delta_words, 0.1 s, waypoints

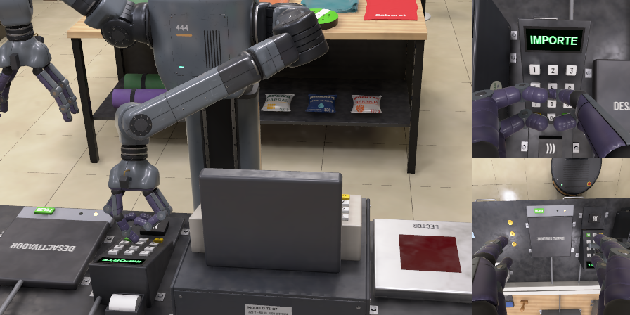R -502 685 1575, 0 100 0, 99 0 -16, 151, tips 22 -87 176, 22 87 176, -22 87 176, -22 -87 176. L -276 937 1413, -5 94 -33, -99 0 15, 0, tips 0 0 176, 22 -13 130, -22 -13 130, -22 13 130. Camera 1009, -2 47 88, 100 5 0

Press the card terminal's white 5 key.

R up 1 away 1 L left 1 down 12 near 4 tipaway 0t500500499i500500500m500500500r500501501
